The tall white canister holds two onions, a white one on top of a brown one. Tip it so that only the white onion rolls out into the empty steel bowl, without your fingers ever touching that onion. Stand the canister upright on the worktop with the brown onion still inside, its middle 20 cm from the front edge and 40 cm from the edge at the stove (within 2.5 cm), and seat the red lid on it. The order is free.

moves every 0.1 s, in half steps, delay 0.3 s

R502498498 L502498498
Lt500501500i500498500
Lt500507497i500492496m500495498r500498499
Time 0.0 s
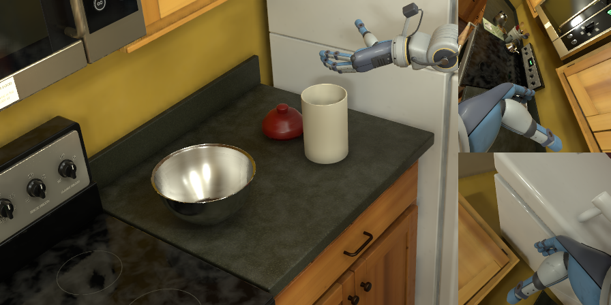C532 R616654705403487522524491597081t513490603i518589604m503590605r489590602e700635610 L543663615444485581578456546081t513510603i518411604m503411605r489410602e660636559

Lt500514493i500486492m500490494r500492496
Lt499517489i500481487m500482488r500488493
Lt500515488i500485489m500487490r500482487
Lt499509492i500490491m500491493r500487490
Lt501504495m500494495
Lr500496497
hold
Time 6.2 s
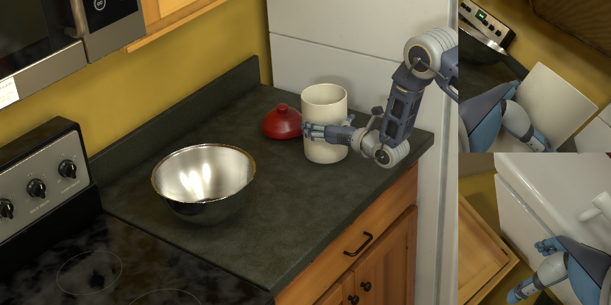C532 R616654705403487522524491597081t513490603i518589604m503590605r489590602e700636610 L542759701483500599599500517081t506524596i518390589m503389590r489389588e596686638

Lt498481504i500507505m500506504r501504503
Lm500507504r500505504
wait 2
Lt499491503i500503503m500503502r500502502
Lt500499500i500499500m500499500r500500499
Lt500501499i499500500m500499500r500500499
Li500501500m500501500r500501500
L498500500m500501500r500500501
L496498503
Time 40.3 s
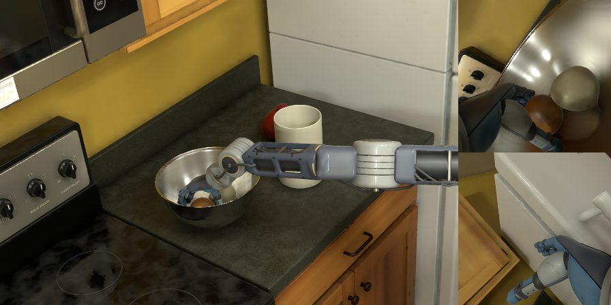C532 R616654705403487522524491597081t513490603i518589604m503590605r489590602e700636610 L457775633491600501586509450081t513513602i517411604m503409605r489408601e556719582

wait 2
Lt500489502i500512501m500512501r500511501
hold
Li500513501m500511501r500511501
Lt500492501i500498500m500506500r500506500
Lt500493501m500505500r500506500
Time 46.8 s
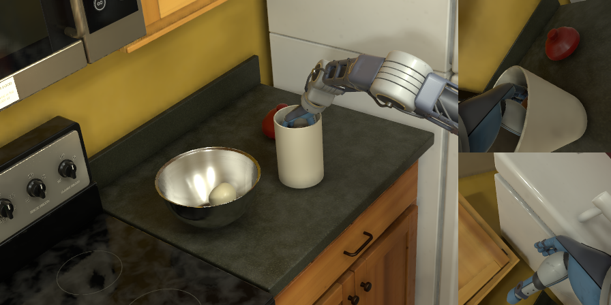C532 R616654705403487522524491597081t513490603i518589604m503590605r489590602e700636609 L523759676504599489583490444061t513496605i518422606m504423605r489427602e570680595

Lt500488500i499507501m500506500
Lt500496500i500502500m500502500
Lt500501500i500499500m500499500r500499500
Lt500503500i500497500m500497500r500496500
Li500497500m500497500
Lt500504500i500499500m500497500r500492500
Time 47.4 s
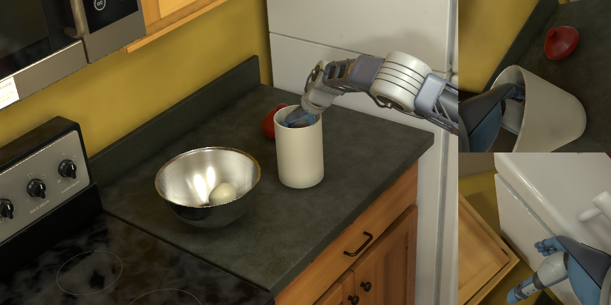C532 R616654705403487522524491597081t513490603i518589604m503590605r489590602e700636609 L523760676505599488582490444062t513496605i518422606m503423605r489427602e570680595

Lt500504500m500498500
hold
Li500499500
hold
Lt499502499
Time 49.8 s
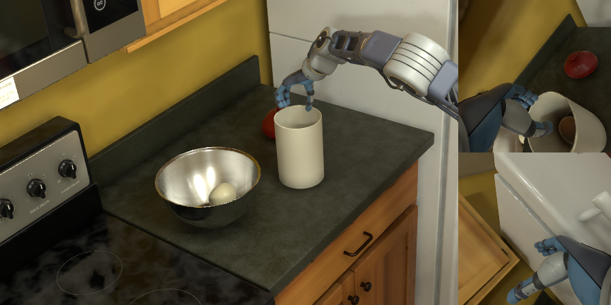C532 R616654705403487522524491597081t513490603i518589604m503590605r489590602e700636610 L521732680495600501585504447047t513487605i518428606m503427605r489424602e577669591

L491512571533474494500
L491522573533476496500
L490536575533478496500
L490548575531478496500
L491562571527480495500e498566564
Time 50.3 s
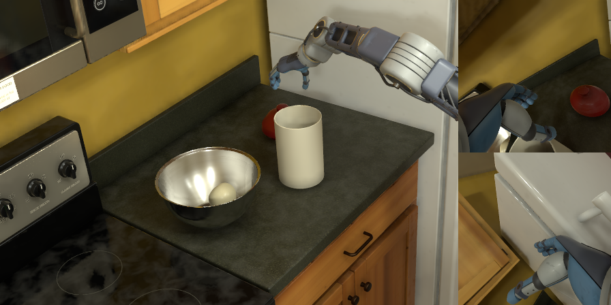C532 R616654705403487522524491597081t513490603i518589604m503590605r489590602e700636610 L518729699498596529595511470059t513496604i518424605m503425605r489424602e576674602

L492568565523484497500e498572560
L493568552514490498500e501568553
L497560538508494501500e503558543
L499546524
L498532516502498500500
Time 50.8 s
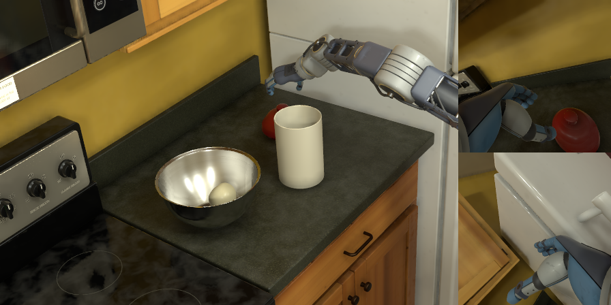C532 R616654705403487522524491597081t513490603i518589604m503590605r489590602e700636609 L515743720494585552599512491060t513496604i518424605m503425605r489424602e576689619

L499516508
hold
hold
L501510504t500493500i500506500m500505500r500505500
L500522514
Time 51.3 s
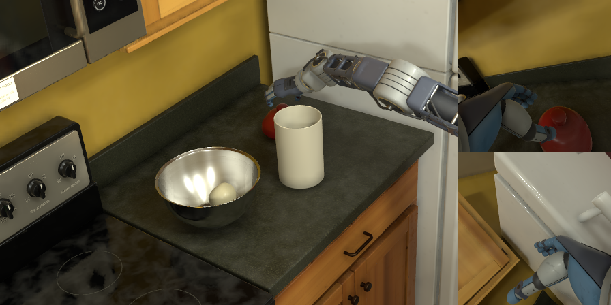C532 R616654705403487522524491597081t513490603i518589604m503590605r489590602e700636610 L514754727493583555599512495060t513496604i518424605m503425605r489424602e577700626

L499536524i500506500m500505500r500505500
R502498498 L498540528t500498500i500501500m500501500r500505500
L499538524t500490499i500506500m500503499
L500530518t500499500i500502500m500503500r500502500
L500520512t500490500i500506500m500504500
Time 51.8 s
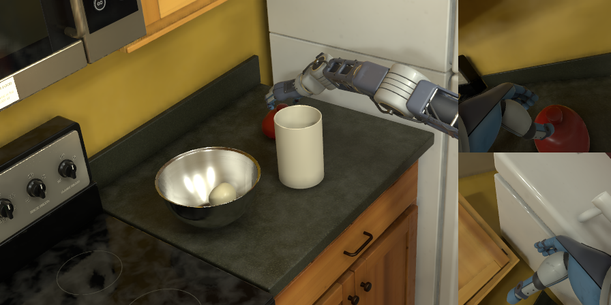C532 R616654705403487522524491597081t513490603i518589604m503590605r489590602e700636610 L514759730493583555599512495049t513490604i518430605m503429605r489429602e578706630

L501512508t500504500i500499500m500501500
L501504504t500503500
Lm500499500
hold
hold
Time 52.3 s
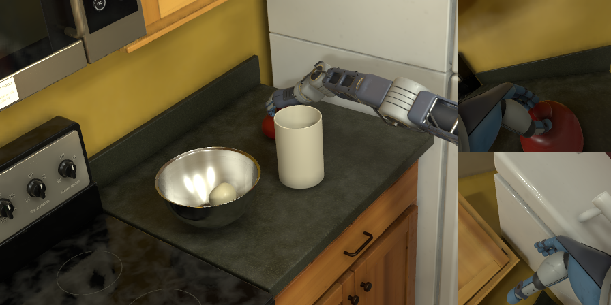C532 R616654705403487522524491597081t513490603i518589604m503590605r489590602e700636610 L513767735493583555599512495037t513483604i518435605m504433605r489432602e581717636

Lt500495500i500505500m500505500r500505500
hold
Lr500505500
Lt500496500i500504500m500505500r500505500
Li500504500r500505500
Lt500497500i500504500m500505500r500505500
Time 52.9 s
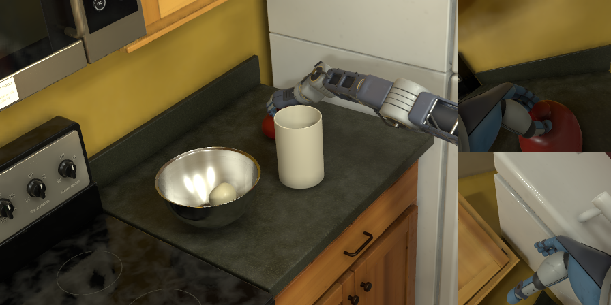C532 R616654705403487522524491597081t513490603i518589604m503590605r489590602e700636610 L513767735493583555599512495036t513484604i518436605m504436605r490436602e582717636

Lt500502500i500499500m500505500r500505500
Lm500505500r500505500
Lm500505500r500505500
Lm500505500r500505500
Lm500505500r500505500
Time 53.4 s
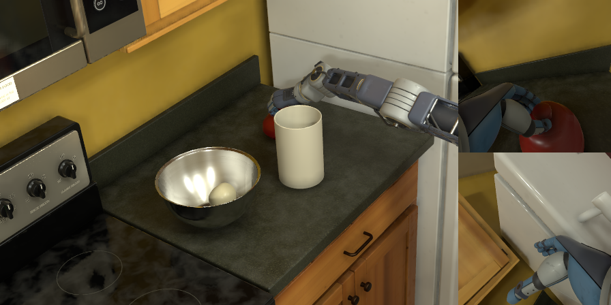C532 R616654705403487522524491597081t513490603i518589604m503590605r489590602e700635610 L513767735492583555599512495031t513484604i518439605m504443605r490441602e582717636

Lt501485498i500507499m500502499r500503500
Lt502471492i500515497m500505497
Lt504461485i499520494m500508496
Lt503464485m500510495r500503499
Lt503464484i499520493m501513494r500506499
Lt503465485i500521493m501514494
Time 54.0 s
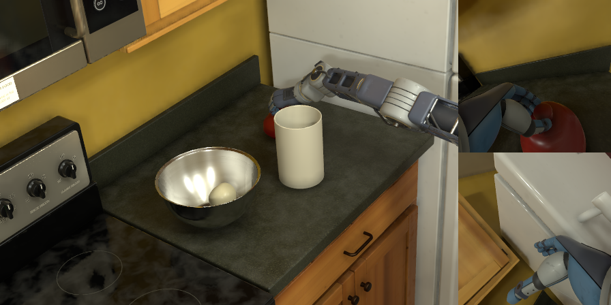C532 R616654705403487522524491597081t513490603i518589604m503590605r489590602e700635610 L513767735492583555599513495026t514482604i518442605m503446605r490444603e582717636

hold
hold
L502488498
L502470496
L503442494
L501420492502500500500t501472490i498514496m501514494
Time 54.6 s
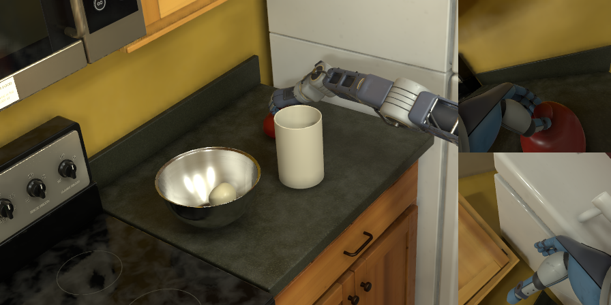C532 R616654705403487522524491597081t513490603i518589604m503590605r489590602e700635610 L513766735492583555599513495025t514481604i519442605m503446606r490447602e582717637

L502400486t501476492i498512496m501513494
L505390478502500498500t501472490i498514496m501514494e490430466
L506384469504500499500t502469488i498516495m502515493e488422454
L506388456506498501500t503466485i498518493m502516492r500499500e487418446
L507394444506498501500m502517492
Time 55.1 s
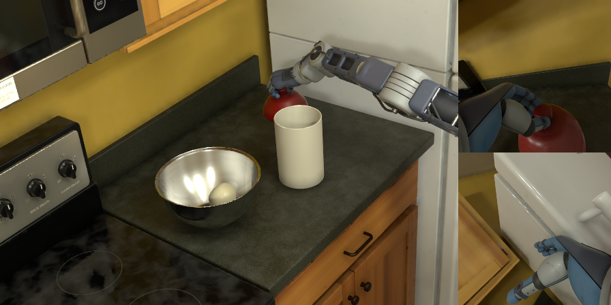C532 R616654705403487522524491597081t513490603i518589604m503590605r489590602e700636610 L513748733492583555599512495023t513480604i519443605m502445606r490450602e581706633

L509404431506498499500
L511416417508498499500
L512430405508498499500
L513448395508498499500
L514464389508496499500e521424400
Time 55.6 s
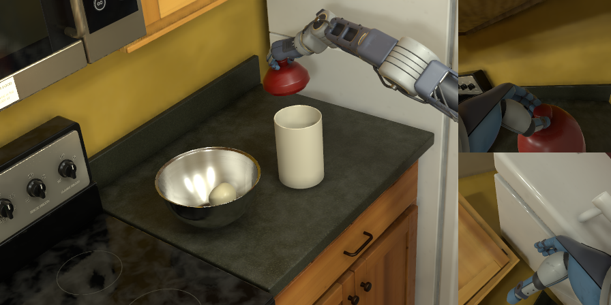C532 R616654705403487522524491597081t513490603i518589604m503590605r489590602e700636609 L515720719491580560599512498023t513479604i517444605m502445606r490449602e578683617

L513482385506496501500
L513494385506498501500
L513506397504500499500t502467486i500518494r500501500
L511512415
L508512438
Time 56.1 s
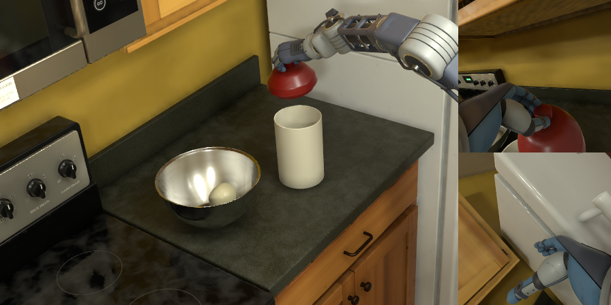C532 R616654705403487522524491597081t513490603i518589604m503590605r489590602e700635610 L518710691489575565599513502023t513479604i517443605m502445606r490449602e584661591

L507508459
L505502478
hold
L502498498m502518491
L502498498
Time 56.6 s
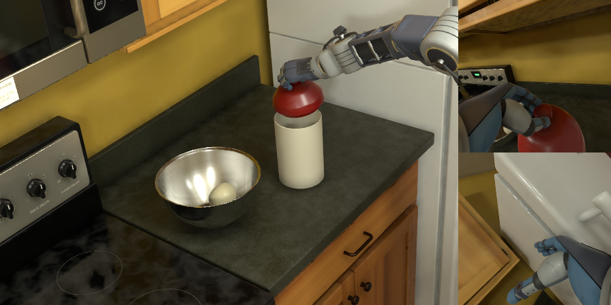C532 R616654705403487522524491597081t513490603i518589604m503590605r489590602e700635610 L520713673490574566599512502023t513479604i518444605m503445606r490449602e591652578

hold
L500502498504500502500
L500508498505500505500
L501516496507498505500
L502514498509498507500
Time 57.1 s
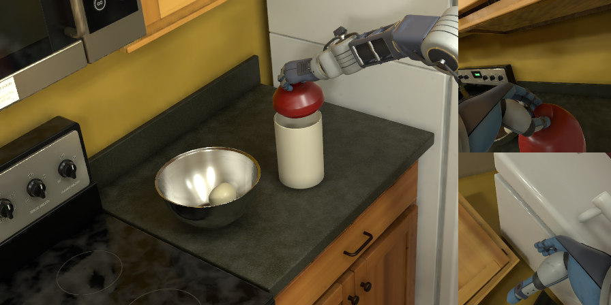C532 R616654705403487522524491597081t513490603i518589604m503590605r489590602e700635610 L520713673490574566599513502023t513480604i519444605m505445607r490449602e591652577

L502516498511500507500e454540466
L500516498513500508500e452546464
L501516496e461540471
L502516496e474530483
L503514494e483520488
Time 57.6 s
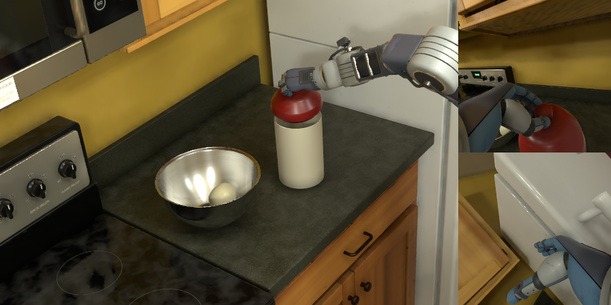C532 R616654705403487522524491597081t513490603i518589604m503590605r489590602e700635610 L520717673485568572598518504023t513480604i519444605m505445607r490449602e584658571

L503512492496500499500e491512493
L502508496492500501500
L500508500488500500500
L501508504486500500500
L501512506486500500500
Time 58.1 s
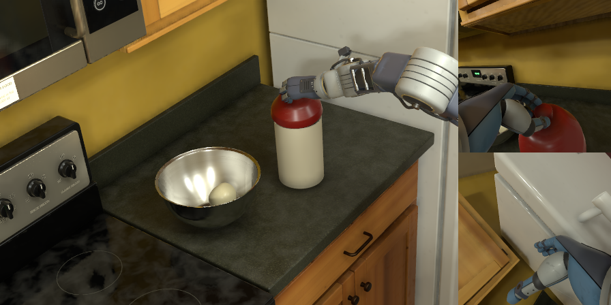C532 R616654705403487522524491597081t513490603i518589604m503590605r489590602e700636610 L520722672484567572598519504023t513480604i519444605m505445607r490449602e577665566

L501514510486500498500
L500518512488500498500
hold
Lt504465484m498514493
hold
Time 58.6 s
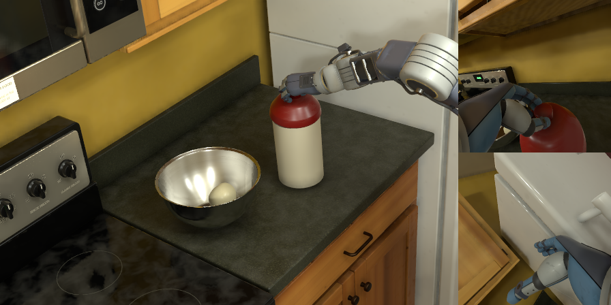C532 R616654705403487522524491597081t513490603i518589604m503590605r489590602e700635610 L519722673483575564598521501023t513480604i519444605m506445607r490449602e580662572

hold
L501508496505500495500t503467486i498517494m500513494
L499498492511500493500t502473489i498514495m501511495
L498498488511500495500t502474490i498514496
L502500484508500497500t503473489m501512495
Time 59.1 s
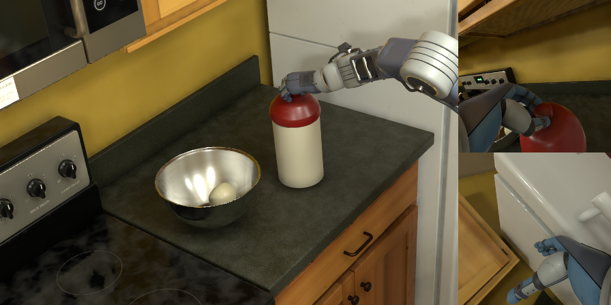C532 R616654705403487522524491597081t513490603i518589604m503590605r489590602e700635610 L519722674482575564598522501023t513479604i519443605m503445606r490449602e581661574

L504500486
L502500488500500500500t503471489i498516495
L502502496496500501500
L502504498492500501500t503468487i498520493m502517494r500503500
L501506504490500499500t503467486i498521493
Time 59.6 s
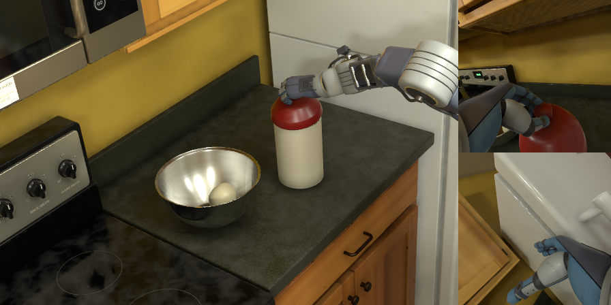C532 R616654705403487522524491597081t513490603i518589604m503590605r489590602e700636610 L519722671484571569598519503022t513478603i519442605m502445606r490450602e579663568

L503508508488500498500t504466485i498522492m502518493
L503510510490500499500t504464483
L503512508492500499500
L502512502494500499500
hold
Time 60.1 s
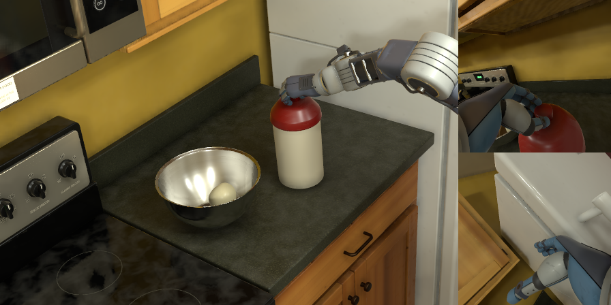C532 R616654705403487522524491597081t513490603i518589604m503590605r489590602e700635610 L519723672484575564598520501022t513479604i519444605m503445607r490450602e581661572

Lr499501500
hold
Lt503471489i498515495m500513494
L500508498t501490498i499505499m500504499r500500501e501500506
L498506500t500501500i500499500m500499500r501499500
L498504500t500503500i500497500m501496500r500496500
L500502498t500504500i500495500m501494500r500495500
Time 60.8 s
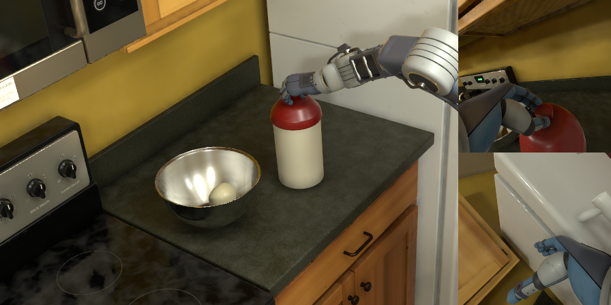C532 R616654705403487522524491597081t513490603i518589604m503590605r489590602e700635610 L519723673483578561598521500022t513479604i519444605m504446607r490451602e582660575

Lt499514499i500482500m501484498r500476500
L501498496t499525499i500470499m500479499r500466499
L503490492t499523498i499480499r500474500
L505482489t500510499i498493499m499488499
L509474479t500499500r500499500
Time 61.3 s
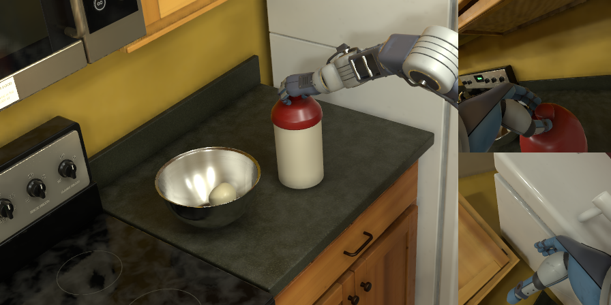C532 R616654705403487522524491597081t513490603i518589604m503590605r489590602e700636610 L519723673484578560598520500032t514484605i519440605m504441607r490447602e582660575

L510464469
L512458453
L516458440i500501500
L517468430
L517478428
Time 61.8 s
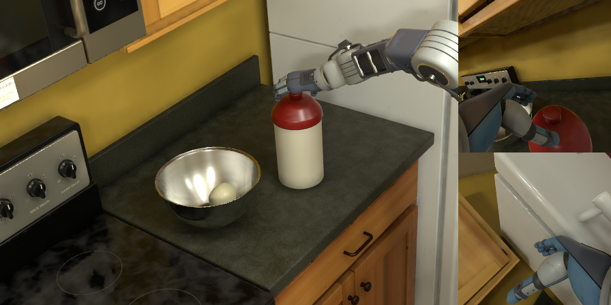C532 R616654705403487522524491597081t513490603i518589604m503590605r489590602e700636610 L520719668484578560598520501072t513503604i518418605m503419605r490419602e587655572

L515490433
L513496443
L512500455
L508500467
L506500483
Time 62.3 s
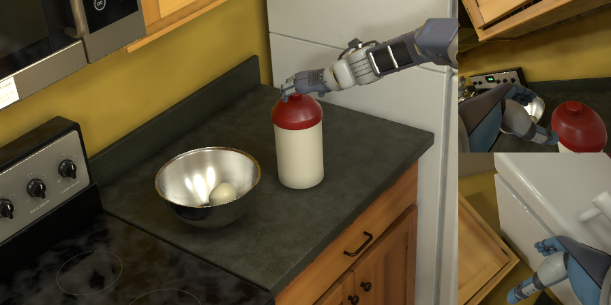C532 R616654705403487522524491597081t513490603i518589604m503590605r489590602e700636610 L524712651484578560598520501071t513502604i518419605m503419605r490419602e600647562

hold
hold
hold
hold
hold
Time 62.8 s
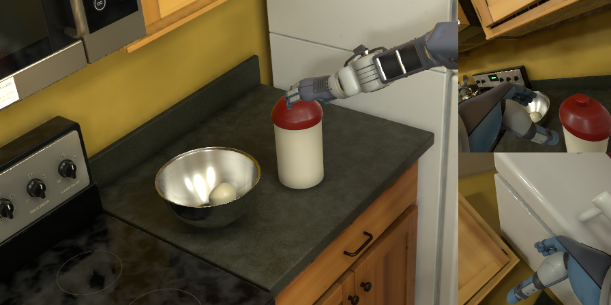C532 R616654705403487522524491597081t513490603i518589604m503590605r489590602e700636610 L526712644484578561598520500071t513502604i518420605m503419605r490419602e604646557

hold
hold
hold
hold
hold
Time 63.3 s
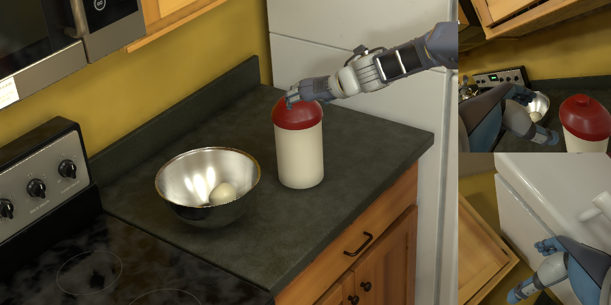C532 R616654705403487522524491597081t513490603i518589604m503590605r489590602e700636610 L526712644484578560598519500071t513502604i518420605m503419605r490419602e604646557

hold
hold
hold
hold
hold
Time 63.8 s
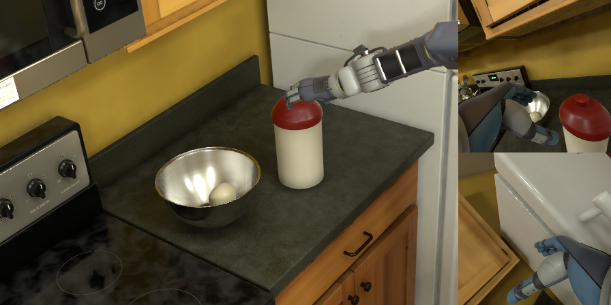C532 R616654705403487522524491597081t513490603i518589604m503590605r489590602e700636610 L526712644484578560598519500071t513502604i518420605m503419605r490419602e604646557

done
